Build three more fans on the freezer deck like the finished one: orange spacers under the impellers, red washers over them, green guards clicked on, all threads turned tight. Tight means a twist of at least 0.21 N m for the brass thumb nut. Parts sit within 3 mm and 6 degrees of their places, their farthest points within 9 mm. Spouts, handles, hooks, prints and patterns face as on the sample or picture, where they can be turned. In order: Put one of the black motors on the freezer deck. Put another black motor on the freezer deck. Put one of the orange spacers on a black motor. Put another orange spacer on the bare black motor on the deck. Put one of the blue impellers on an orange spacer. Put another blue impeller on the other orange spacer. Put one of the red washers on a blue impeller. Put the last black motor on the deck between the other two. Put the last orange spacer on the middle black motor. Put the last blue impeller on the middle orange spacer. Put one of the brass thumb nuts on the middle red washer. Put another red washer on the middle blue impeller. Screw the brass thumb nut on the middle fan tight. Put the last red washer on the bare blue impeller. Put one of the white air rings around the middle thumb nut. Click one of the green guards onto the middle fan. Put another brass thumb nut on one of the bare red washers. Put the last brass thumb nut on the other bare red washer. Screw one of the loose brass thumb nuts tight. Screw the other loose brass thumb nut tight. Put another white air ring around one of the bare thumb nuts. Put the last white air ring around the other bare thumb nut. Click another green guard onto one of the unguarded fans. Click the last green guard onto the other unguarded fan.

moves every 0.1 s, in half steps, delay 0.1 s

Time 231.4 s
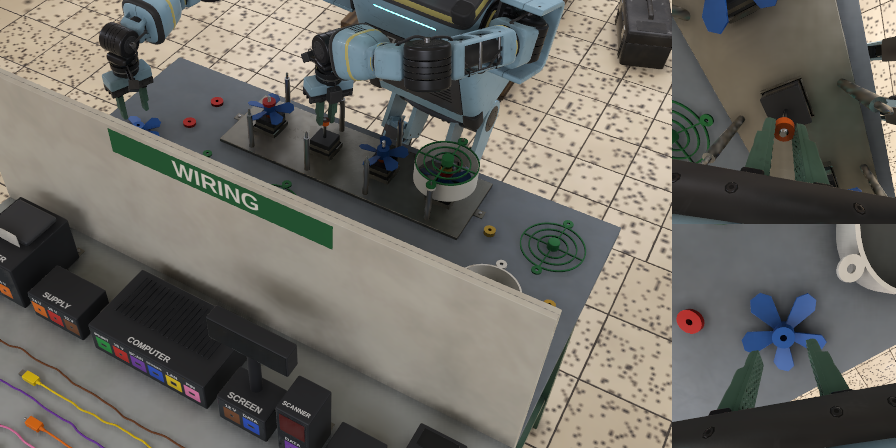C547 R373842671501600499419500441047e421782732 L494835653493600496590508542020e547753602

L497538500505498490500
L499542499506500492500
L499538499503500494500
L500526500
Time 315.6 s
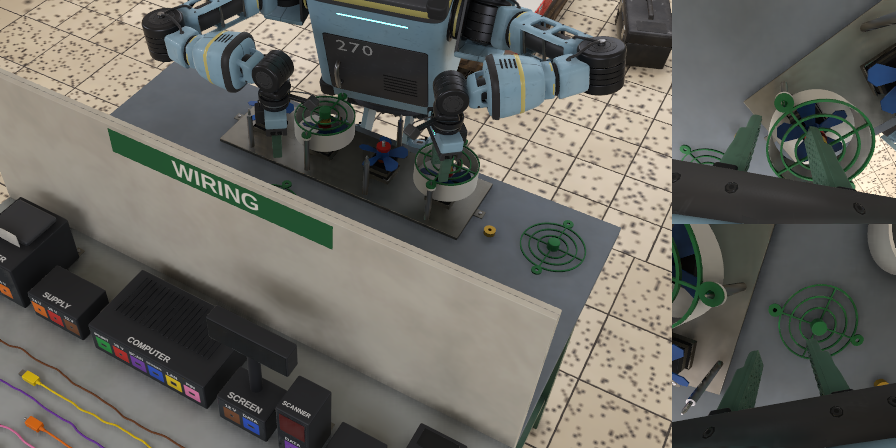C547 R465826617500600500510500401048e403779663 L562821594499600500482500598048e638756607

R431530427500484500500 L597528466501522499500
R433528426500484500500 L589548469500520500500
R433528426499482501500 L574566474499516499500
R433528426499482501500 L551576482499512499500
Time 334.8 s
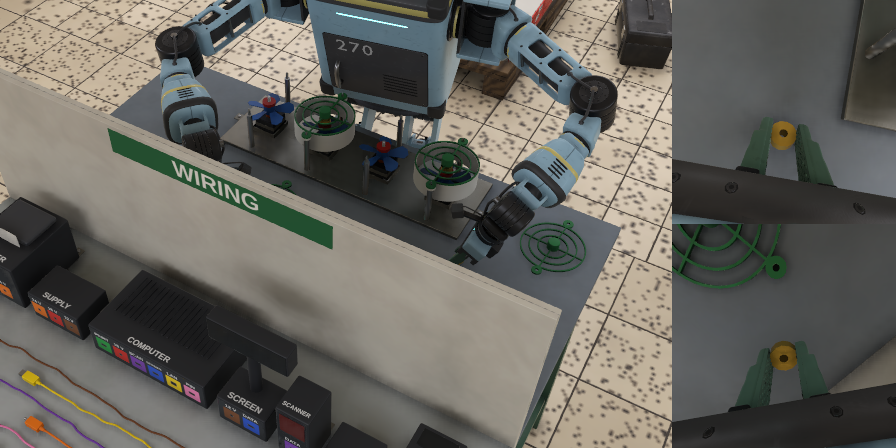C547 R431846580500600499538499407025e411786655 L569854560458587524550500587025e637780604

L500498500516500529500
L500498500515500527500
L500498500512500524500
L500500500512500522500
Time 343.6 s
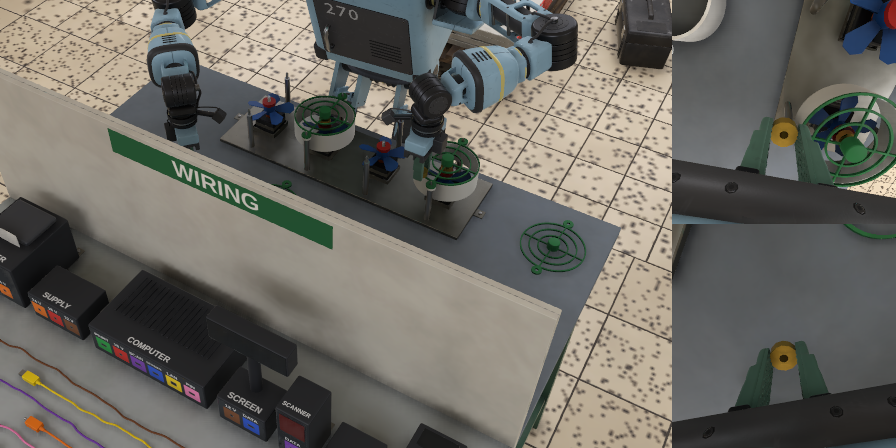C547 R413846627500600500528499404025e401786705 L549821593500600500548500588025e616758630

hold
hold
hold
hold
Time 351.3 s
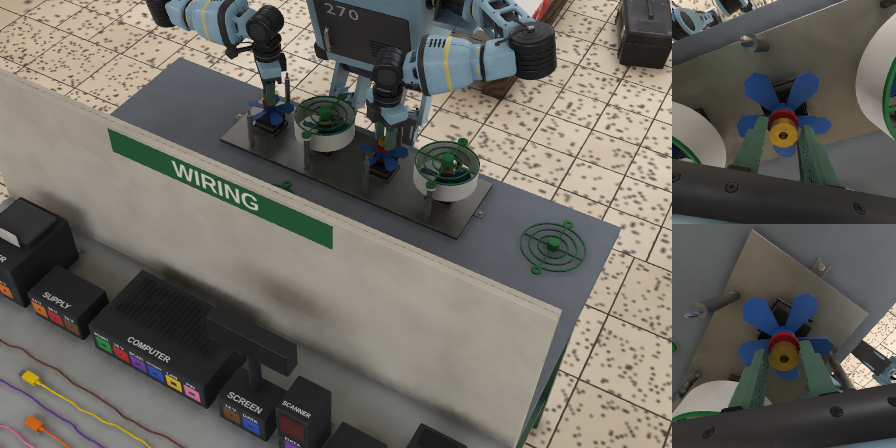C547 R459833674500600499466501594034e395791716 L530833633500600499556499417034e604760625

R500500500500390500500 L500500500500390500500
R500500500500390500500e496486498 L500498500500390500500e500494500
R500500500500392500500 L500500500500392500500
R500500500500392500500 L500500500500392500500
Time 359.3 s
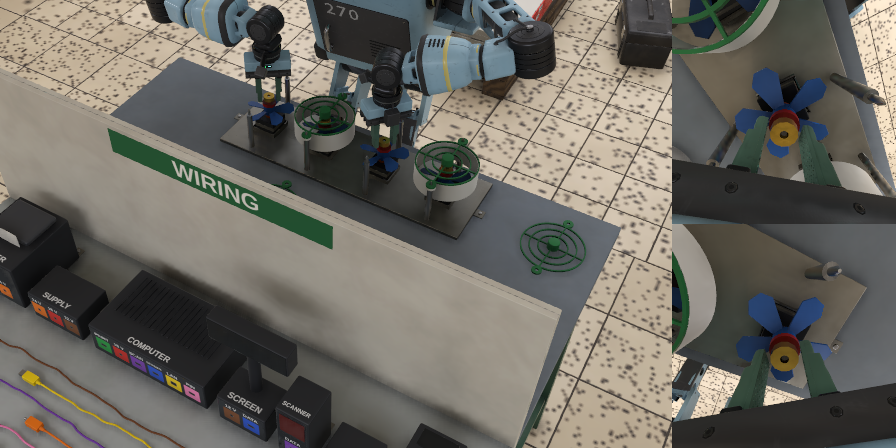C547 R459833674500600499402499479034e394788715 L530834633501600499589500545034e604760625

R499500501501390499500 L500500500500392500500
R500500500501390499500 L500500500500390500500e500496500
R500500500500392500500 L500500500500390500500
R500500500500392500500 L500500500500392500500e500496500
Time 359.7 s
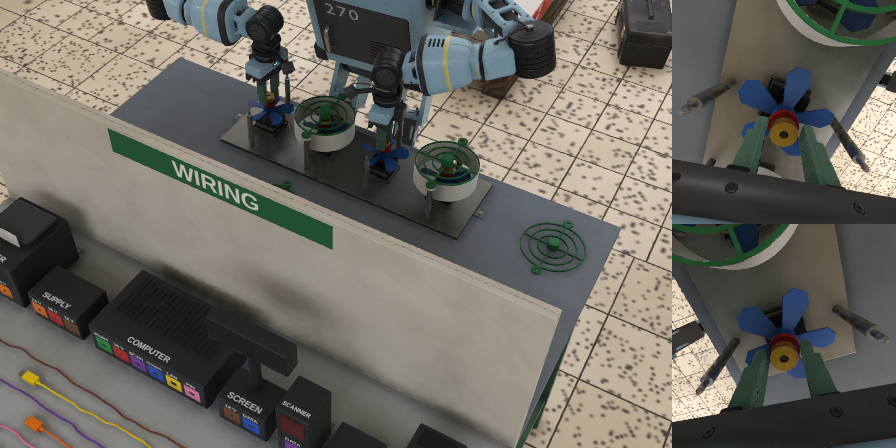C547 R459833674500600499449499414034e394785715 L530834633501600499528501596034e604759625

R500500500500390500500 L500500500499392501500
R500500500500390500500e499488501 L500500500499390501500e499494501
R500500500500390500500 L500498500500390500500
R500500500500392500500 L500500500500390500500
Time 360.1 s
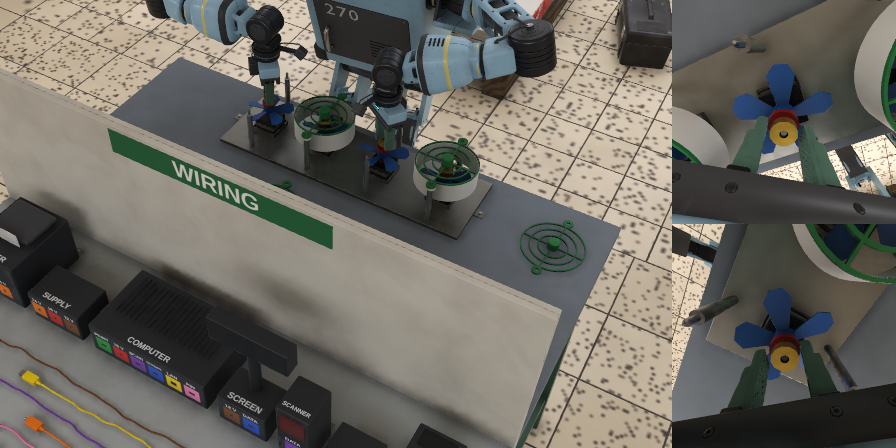C547 R459833674500600499529499404034e393784715 L530833633500600499448501586034e604759625

R500502500500392500500 L500504500500392500500e497496500
R500500500500390500500 L500500500500392500500
R500500500500390500500 L500498500500390500500
R500500500500392500500 L500500500500390500500
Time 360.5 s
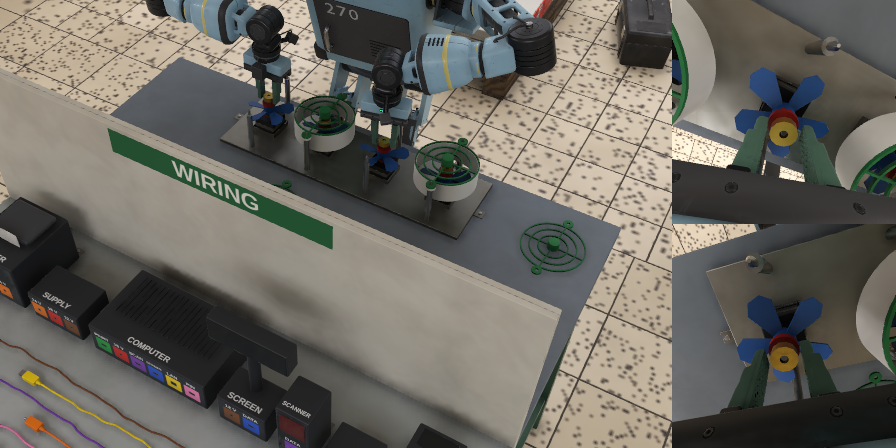C547 R459834674500600499590500456034e393783715 L530834633500600499402500521034e604758625

R500500500500392500500e499488499 L500500500500392500500e497494500
R500500500500390500500 L500500500500392500500
R500498500500390500500 L500500500500390500500
R500498500500394500500 L500500500500394500500e499494501
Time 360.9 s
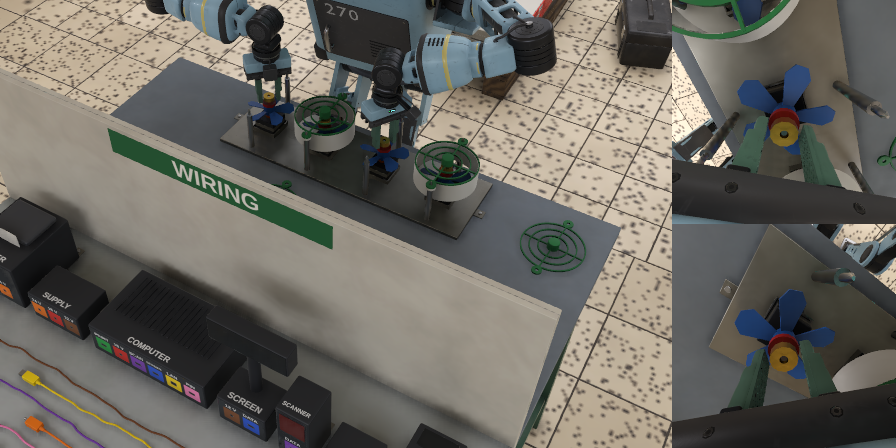C547 R459834674500600499593500536034e393781715 L530834633500600500418500442034e604758625

R500500500501428501500 L500500500500428500500
R500500500500472500500 L500498500500470500500
R500502500500494500500 L500502500
R500500500500500500483 L500500500500500500483
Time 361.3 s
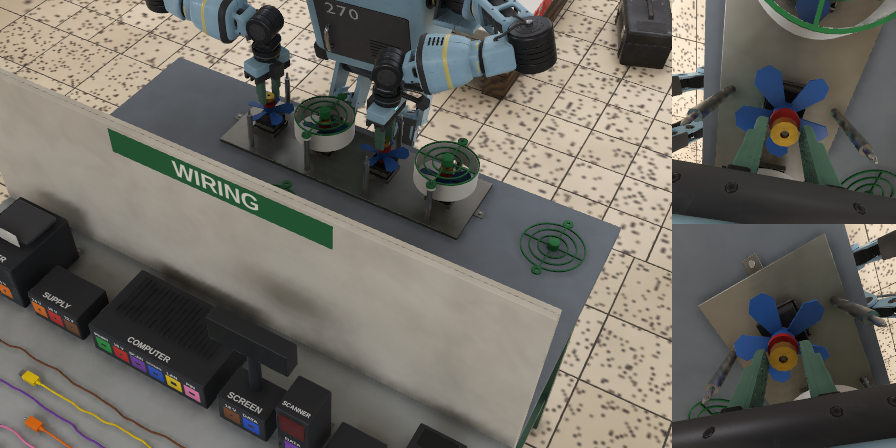C547 R459833674500600499570501571034e393780715 L530834633500600500450500413034e604757625

R500500500
hold
hold
R500500500500504500500 L500500500500504500500
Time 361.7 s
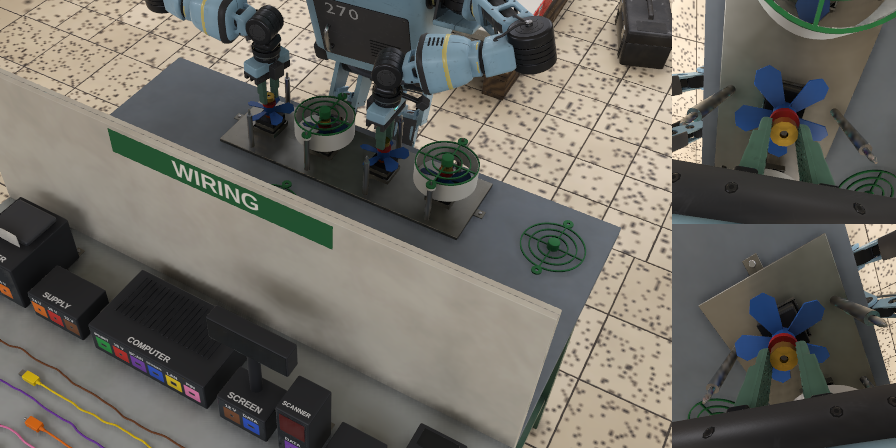C547 R459833674500600499570501571026e393780715 L530834633500600500450500413026e604757625

R500500500500538500500 L500500500500538500500
R500500500500580500500 L500500500500580500500
R500500500500602500500 L500500500500604500500
R500500500500608500500e499502499 L500500500500608500500e500498500
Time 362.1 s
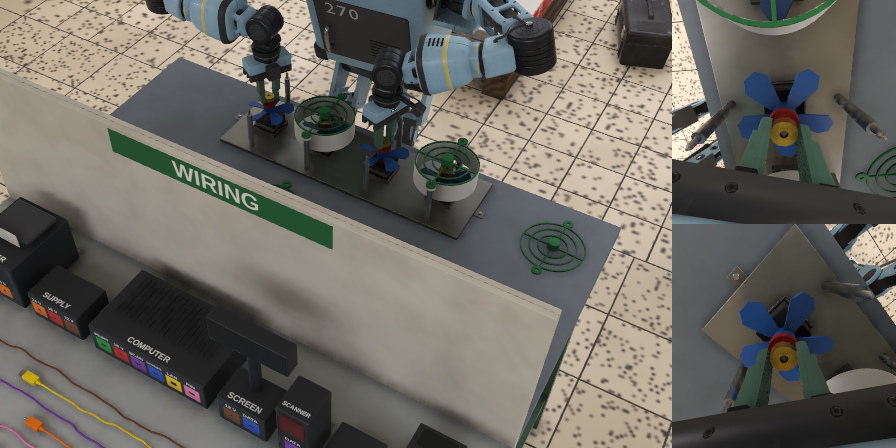C547 R459833674500600499592500539026e393781715 L530834633500600500420500439026e604758625

R500500500500610500500 L500500500500608500500
R500500500500610500500 L500500500500610500500
R500500500500608500500 L500500500500610500500e500502500
R500500500500608500500 L500500500500610500500
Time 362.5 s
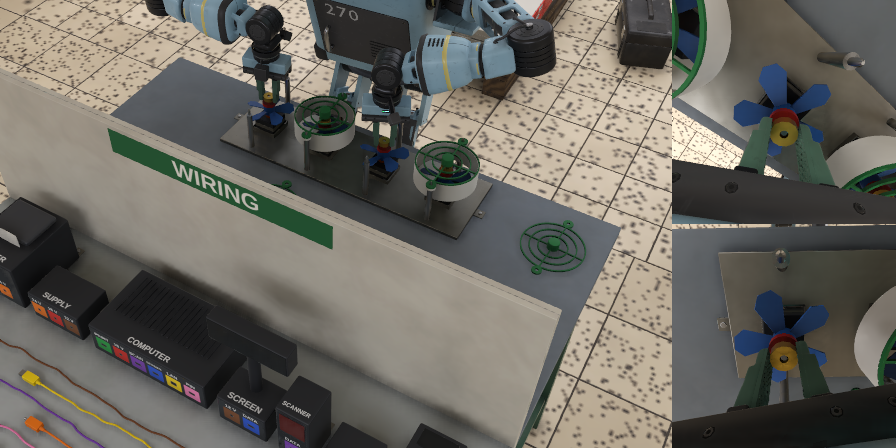C547 R459834674500600499591499459026e393782715 L530834633501600499402501517026e604758625

R500500500500610500500 L500500500500610500500
R500500500500610500500e501502499 L500500500500608500500e501500501
R500500500500608500500 L500500500500608500500
R500500500500608500500 L499500501500610500500
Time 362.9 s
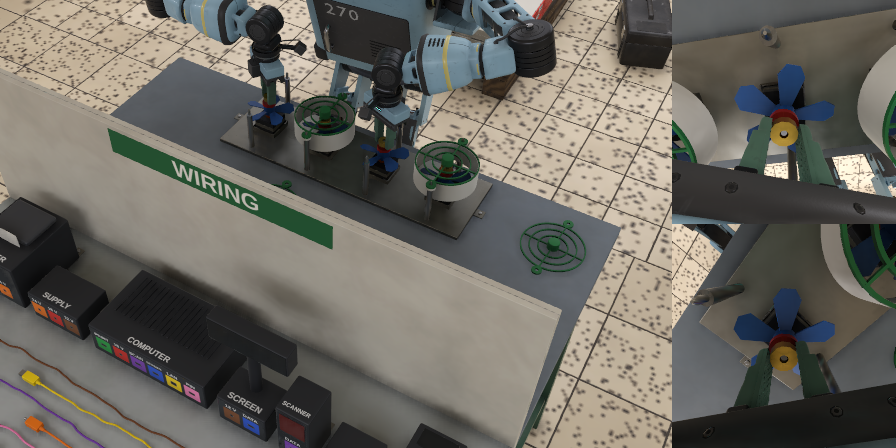C547 R459834674500600499532499405026e393783715 L530834633500600499445501584026e604759625

R500500500500610500500 L499500501500610500500e500500500
R500500500500610500500 L500500500501610499500
R500500500500610500500 L500500500501608499500
R500500500500610500500 L500500500500608500500e500500500
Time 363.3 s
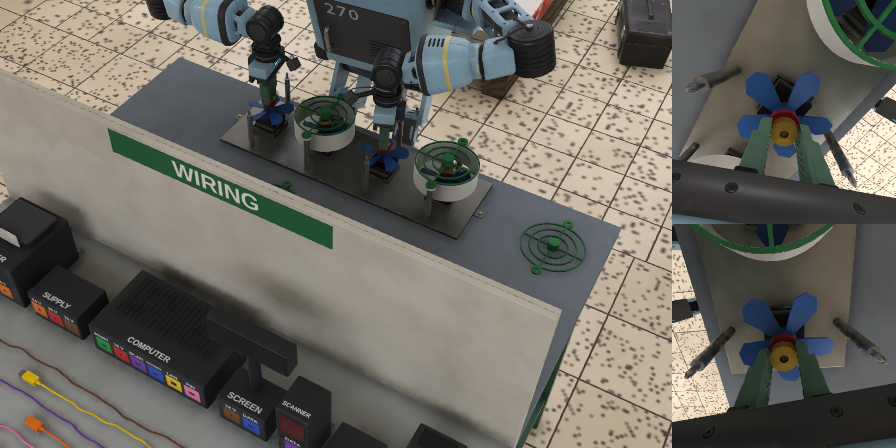C547 R459834674500600499452499412026e394785716 L530834633501600499525501597026e604759625

R500500500500608500500e500502500 L500500500500610500500
R500500500500608500500 L499500501501610499500
R500500500500610500500 L499500501501610499500
R500500500500610500500 L500500500501608499500e501504499
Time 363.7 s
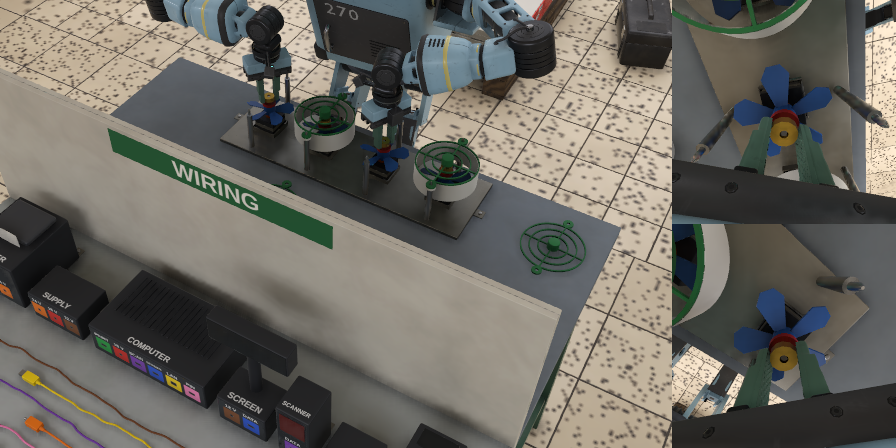C547 R459834674500600499403500475026e394786716 L530834633500600499588500548026e604759625

R500500500500608500500 L500500500500608500500
R500500500500608500500e501504501 L501500501500610500500e500500500
R500500500500610500500 L500500500501610499500
R500500500500610500500 L500500500501610499500
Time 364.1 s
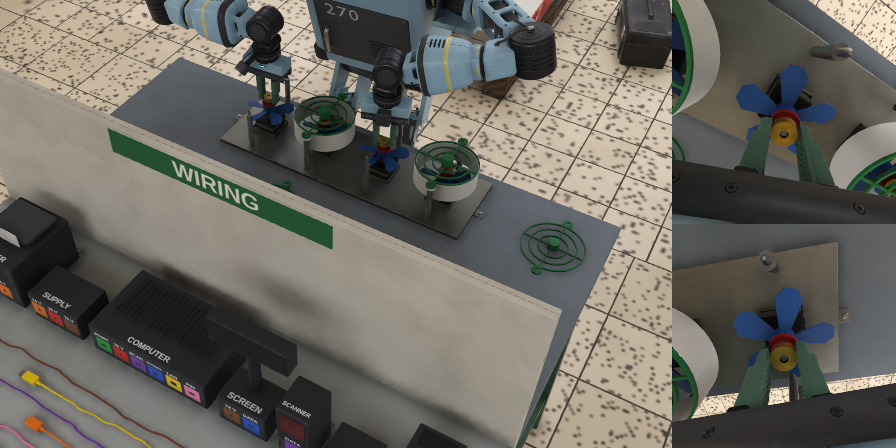C547 R459834674500600499416500554026e394789716 L530834633500600499595500468026e604760625

R501500501500610500500 L501500501500608500500e500500500
R503500500500610500500 L500500500500608500500
R503500500500608500500e501504499 L500500500499610499500
R501500499500606500500 L500500500499608499500
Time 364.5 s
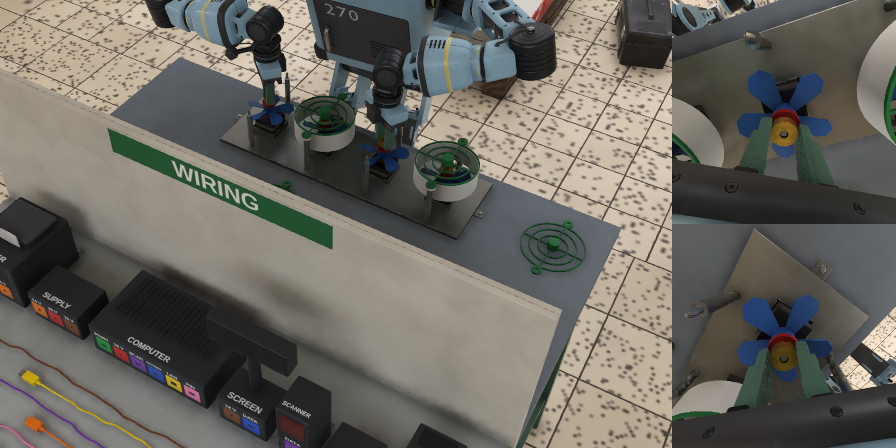C547 R459834674500600499483501599026e395791716 L530834633500600500542500409026e604761625

R500500500499572499500 L500500500500572500500
R500500500499528499500 L500500500500528500500
R501500499500506500500
hold
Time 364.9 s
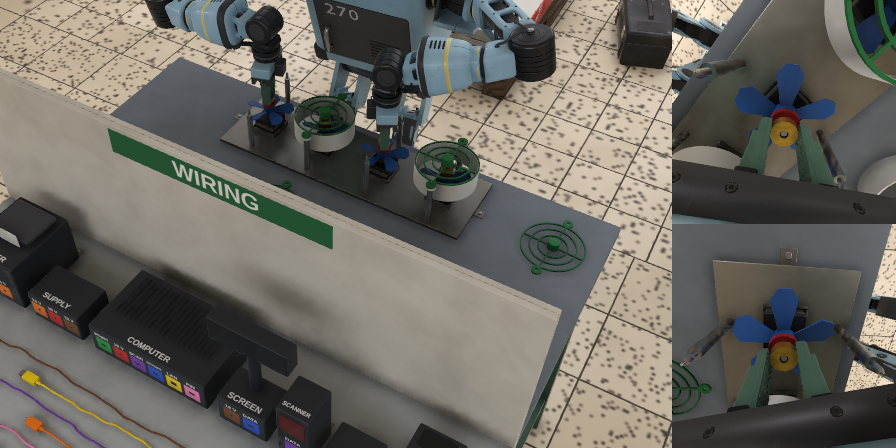C547 R459834674500600499525501597026e395792716 L530834633500600500500500400026e604761625

hold
R500500500499500499510 L500500500500500500510
R500500500499500499507 L500500500500500500507
hold
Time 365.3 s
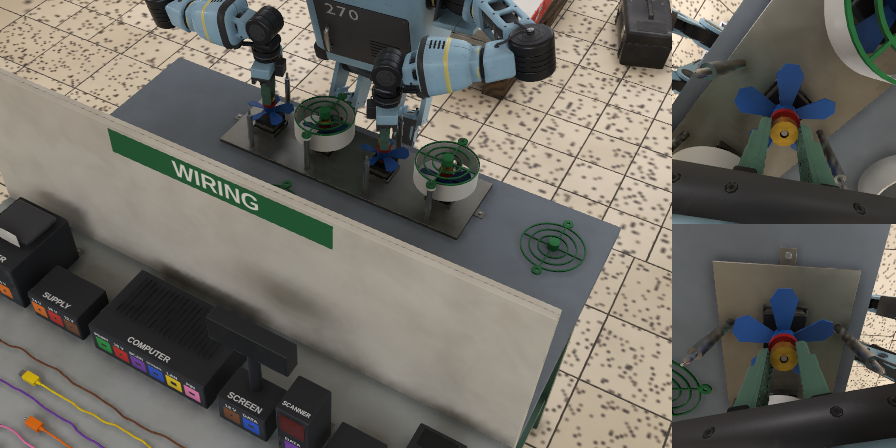C547 R459834674500600499525501597033e395792716 L530834633500600500500500400035e604761625

hold
R500500500500496500500 L500500500499498501500
R500500500500462500500 L500500500499464501500e499492501
R501500501500420500500 L500500500500420500500
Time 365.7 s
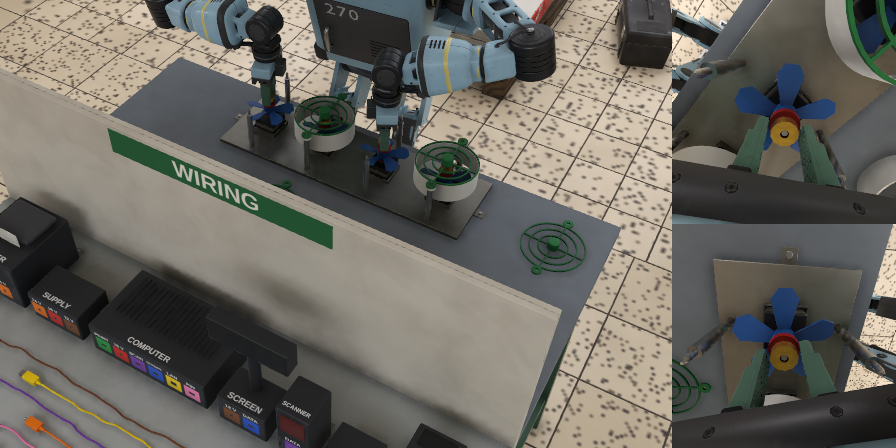C547 R459834674500600499521501598033e395792716 L530834633500600499504499400033e604761625

R500500500500398500500 L500500500500396500500
R500500500500392500500 L500500500500392500500e500498500
R500500500500390500500 L500500500500392500500
R500500500499390501500e499486499 L500500500500390500500
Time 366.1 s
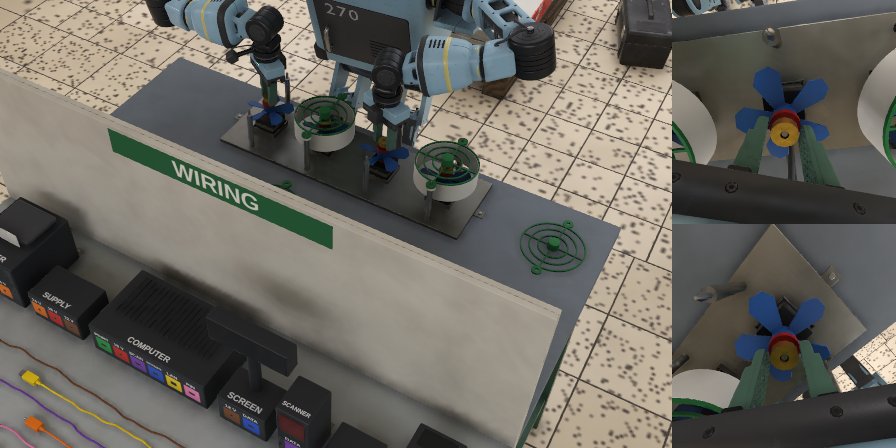C547 R459834674500600499448501585033e394790716 L530834633500600499572499430033e604760625

R500502500499392501500 L500500500500390500500
R500500500500392500500 L500500500500390500500e500494500
R499500501500390500500 L500500500500390500500
R499500499500390500500 L500500500500392500500
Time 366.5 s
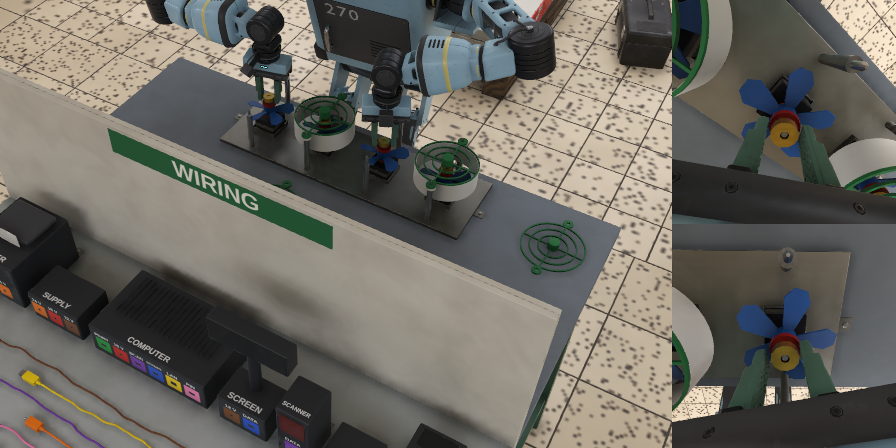C547 R459834674500600499402500520033e394788716 L530834633500600499600500506033e604760625

R500500500500392500500e499486499 L500500500500392500500e501496501
R500500500500392500500 L501500499500390500500
R500500500500390500500 L500500500499390501500
R500500500500390500500 L501500501499392501500e501498501
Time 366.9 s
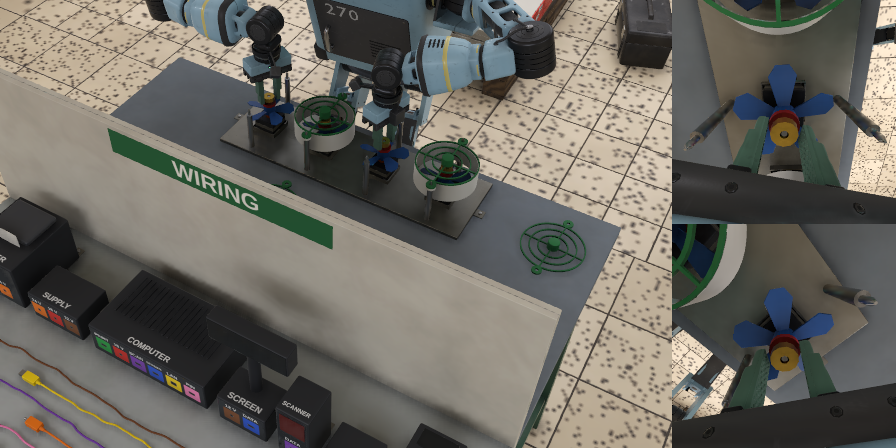C547 R459834674500600499419499441033e394786716 L530834633500600499564500577033e604759625

R500500500500392500500 L501500501500392500500
R499500501500392500500 L500500500500390500500e497496500
R500500500500390500500 L500500500500390500500
R500498500500390500500e499488499 L500498500500392500500e499494501
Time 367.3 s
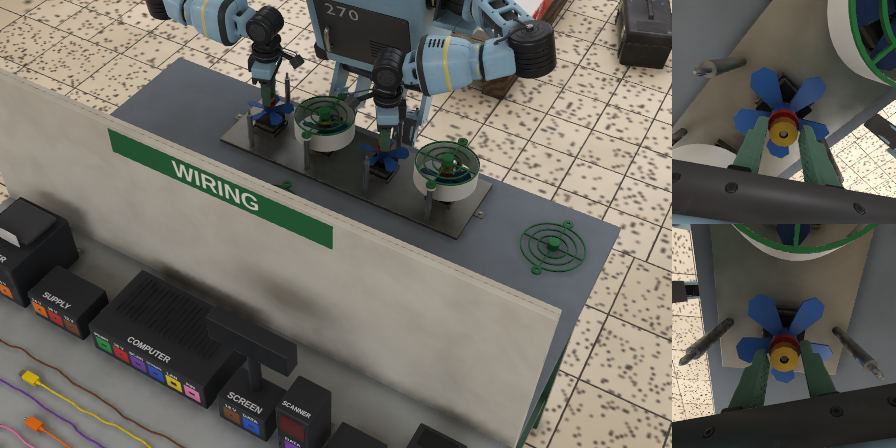C547 R459834674500600499488499401033e393785716 L531834633501600499487501599033e604759625

R500498500500392500500 L500500500500392500500
R500500500500392500500 L499500499499390501500
R500502500501390501500 L500502500500390500500e500500500
R500500500500390500500 L500500500500392500500
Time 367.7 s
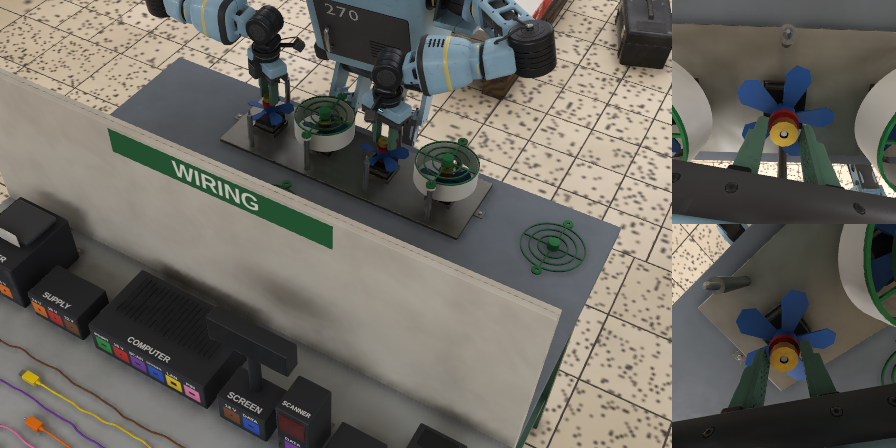C547 R459834674500600499564499424033e393783715 L530834633500600499418501558033e604759625

R500500500500392500500e499488501 L500500500500392500500e497494500
R500500500500392500500 L499500501500390500500
R500500500500390500500 L500500500500390500500
R500502500500390500500 L500502500500390500500e497496500
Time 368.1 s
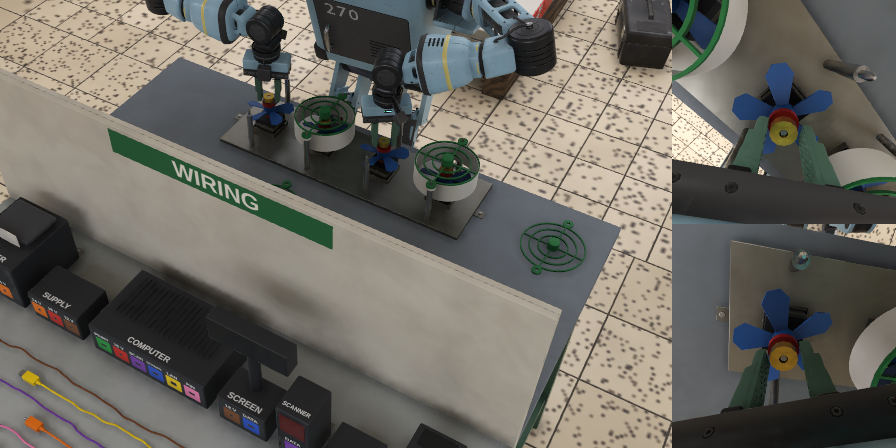C547 R459834674500600499600500495033e393781715 L530834633500600499402500479033e604758625

R500500500500392500500 L500500500500392500500
R500500500500394500500e501490499 L500498500500394500500
R500498500500428500500 L500498500500428500500
R500500500500470500500 L500500500500472500500
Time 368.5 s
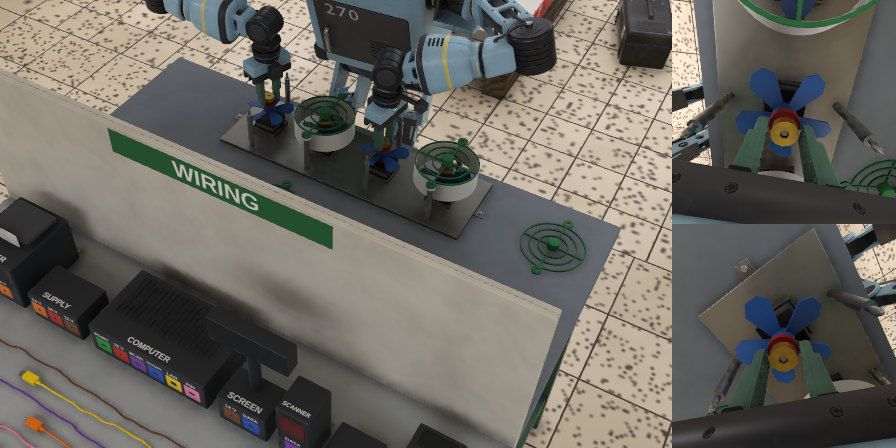C547 R459834674500600499574501567033e393780715 L530834633500600499445499417033e604758625

L500502500500494500500
R500500500500500500483 L500500500500500500484
hold
hold
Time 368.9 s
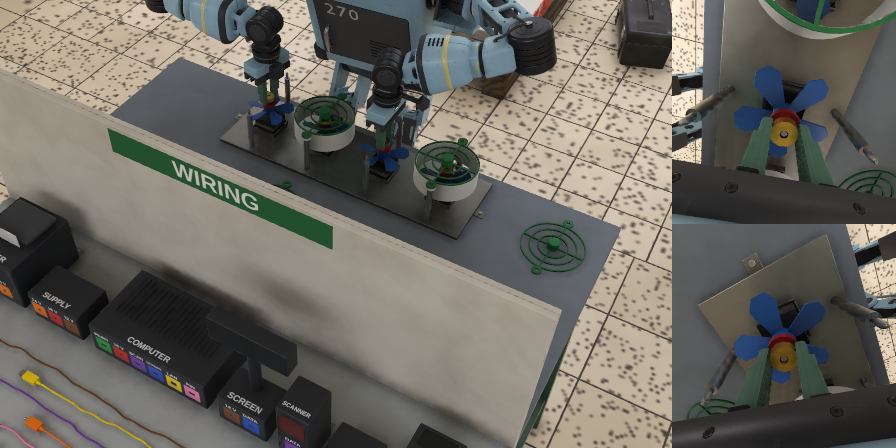C547 R459834674500600499570501572025e393780715 L530834633500600499450500413025e604757625

hold
R500498500500504500500 L500500500500502500500
R500498500500538500500 L500500500500536500490
R500498500499580501500 L500500500500580500500
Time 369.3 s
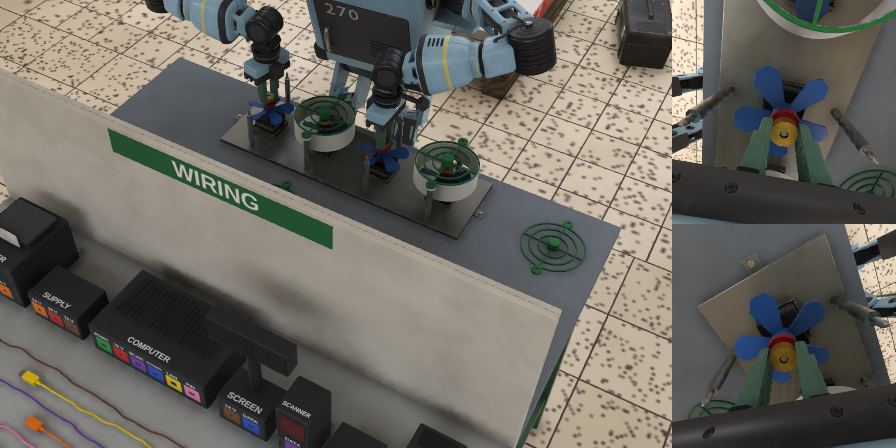C547 R459834674500600499573500568025e393780715 L530834633500600500447500415025e604758625

R500498500499604501500 L500500500500604500500e500500500
R500500500500608500500 L500500500500610500500
R500500500500608500500 L500500500500610500500
R500500500500610500500e500502497 L500500500500608500500e500500503
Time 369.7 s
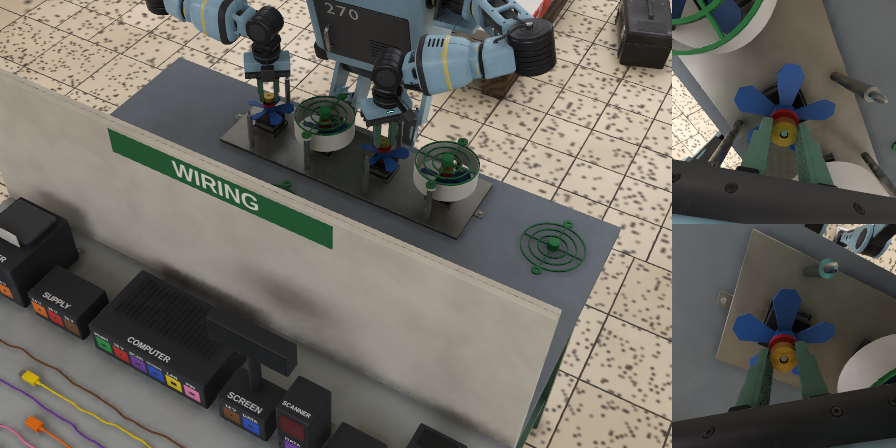C547 R459834674500600499600500499025e393782716 L530834633500600499403500476025e604758625

R500500500500610500500 L500500500500608500500
R500500500500610500500 L500500500500610500500
R500500500500610500500 L500500500500610500500e500502500
R501500499500610500500 L500500500500610500500
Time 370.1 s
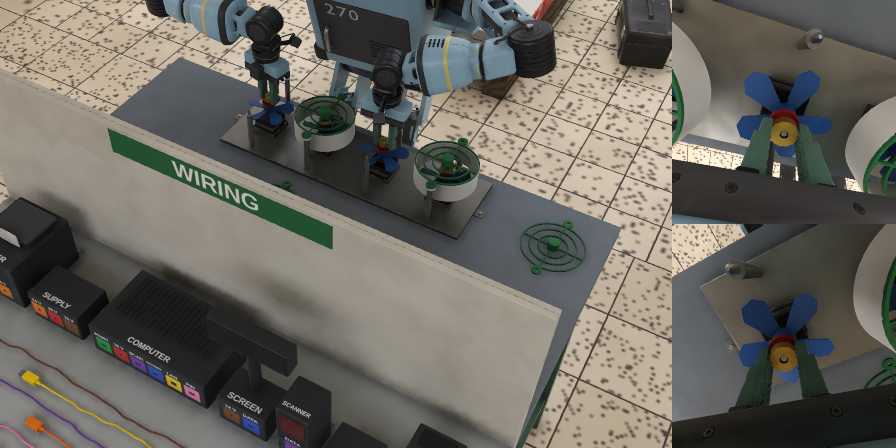C547 R459834674500600499567499426025e393783716 L530834633500600499417501555025e604759625

R501500499500608500500 L500500500500610500500e500498500
R500500500500608500500 L500500500500608500500
R500500500500610500500e500502503 L499500501500608500500
R500500500500610500500 L499500501500610500500
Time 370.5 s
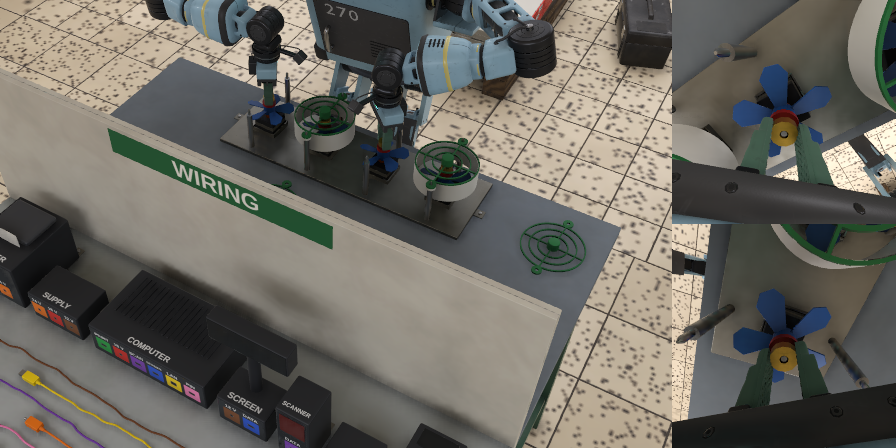C547 R459834674500600499491499400025e394785715 L530834633500600499483501599025e604759625

R501500499500610500500 L499500501500610500500
R501500499499610499500 L500500500500610500500e500502500
R501500499499610499500 L500500500500610500500
R501500499499608499500e499504501 L500500500500608500500
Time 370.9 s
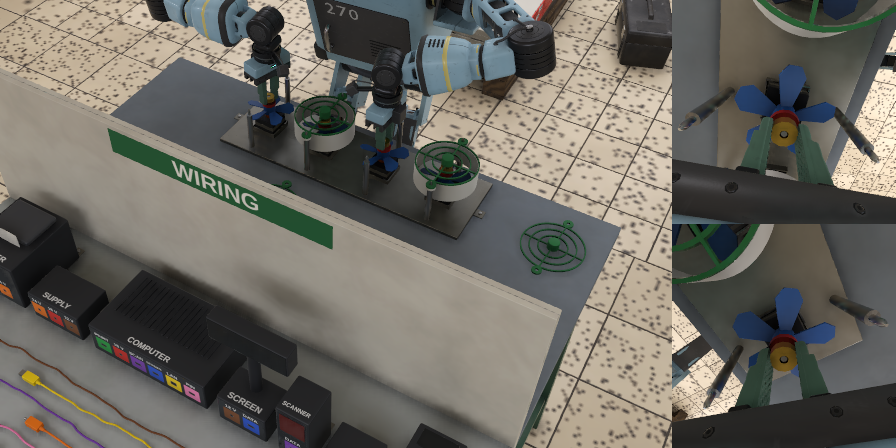C547 R459834674499600499421499439025e394786716 L530834633500600499561501579025e604759625

R501500499499608499500 L500500500500608500500e500500500
R501500499499610499500 L500500500500610500500
R501500499499610499500 L500500500500610500500
R501500499499610499500 L500500500501610499500e500498500
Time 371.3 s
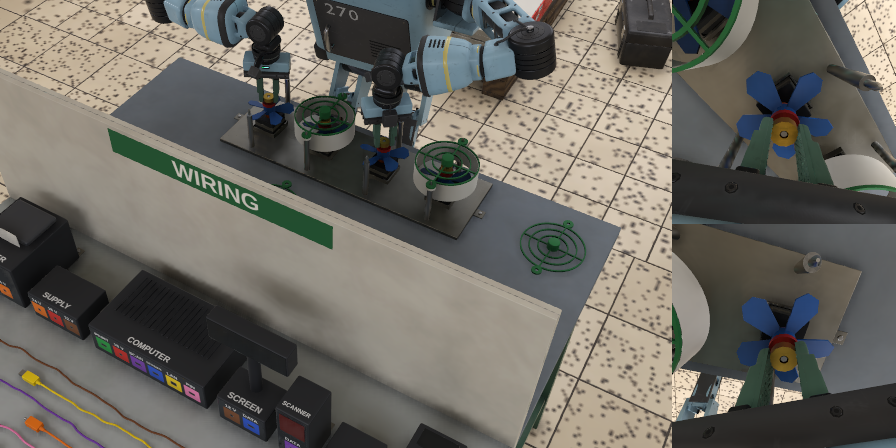C547 R459834675500600499401500517025e394788716 L530834633500600499600500509025e604760625

R501498499499610499500 L500500500501610499500
R501498499499610499500 L500500500500610500500
R501498499499608499500 L501500501500608500500e500500500
R501498499499608499500e501504499 L501500501500608500500
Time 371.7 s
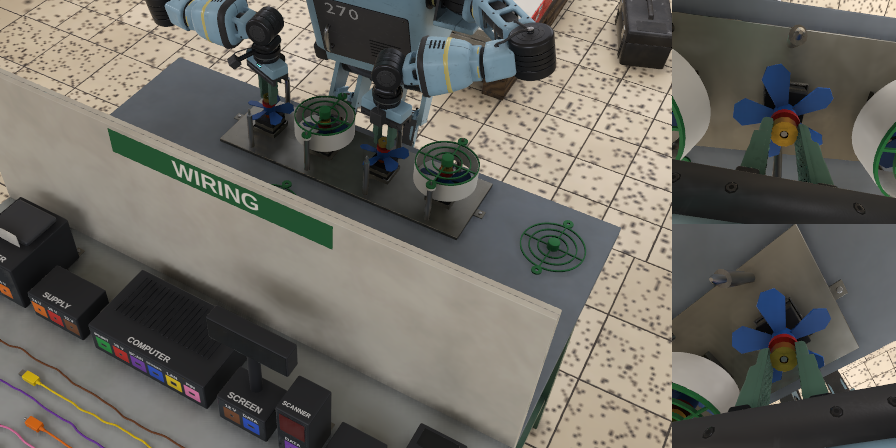C547 R459834675500600499445500584025e395790716 L530834633500600499574500433025e604761625

R501498499500610500500 L500500500499610499500
R501498499500606500500 L500500500500606500500
R501498499497572500500 L500500500500572500500e497500500
R501498499497530500500 L500500500500530500500
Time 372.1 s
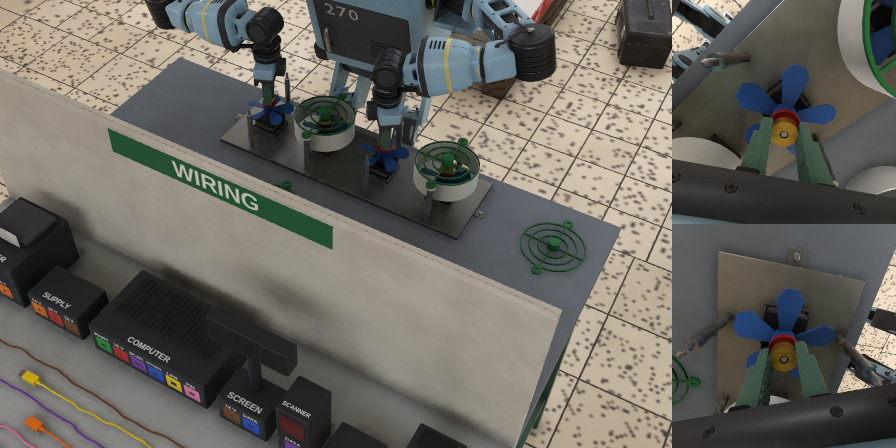C547 R459834674500600500520500598025e395792716 L530834633500600500506500400025e605761625

R500500500500506500500
hold
R500498500500500500510 L500500500500500500510
R501498501500500500509 L500500500500500500509
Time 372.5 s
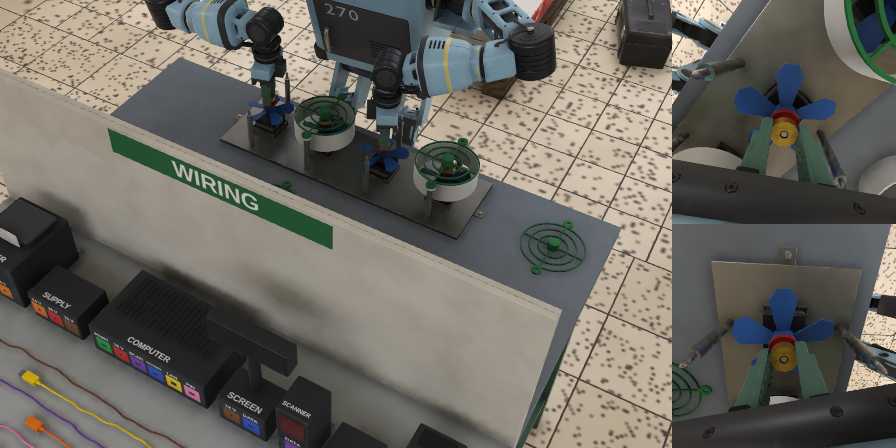C547 R459834674500600499526501597026e395793716 L530834633500600500500500400025e604761625

hold
R500502500
R500502500500496500500 L500500500500496500500
R500500500500464500500 L500500500500462500500
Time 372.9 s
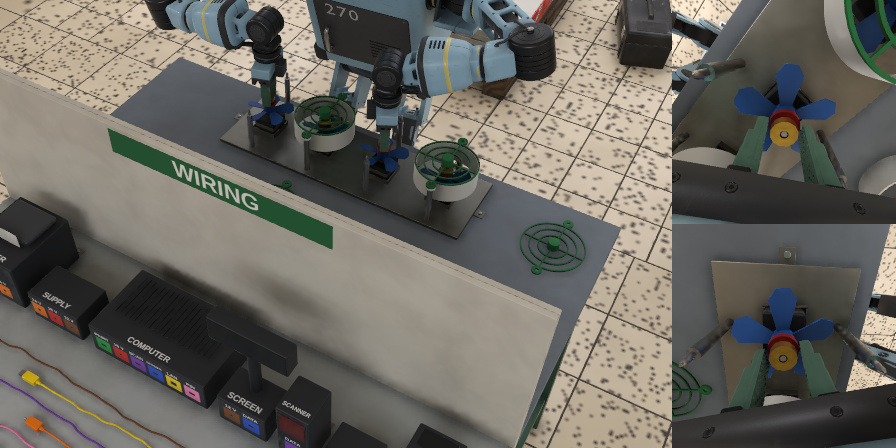C547 R459834674500600499526501597034e395793716 L530834633500600500500500400034e604761625

R500500500500424500500 L500500500500420500500
R500500500500402500500e497486500 L500500500499396499500e497494500
R500500500500396500500 L500500500499392499500
R500500500500396500500 L500498500499392501500
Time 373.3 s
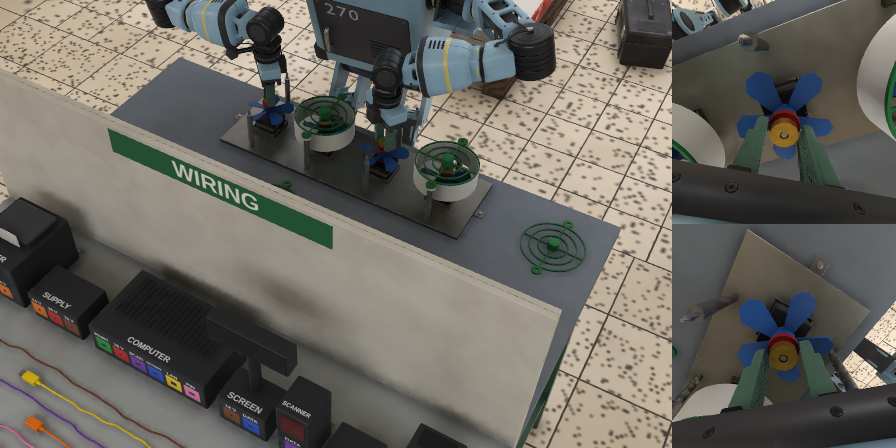C547 R459834674500600499469501595034e395791716 L530834633501600499556499417034e604761625

R500500500500396500500 L501502501500390500500e503498500
R500498500500396500500 L500500500500390500500
R499500501500396500500 L499500499500390500500e500496500
R500500500500396500500 L500500500500392500500
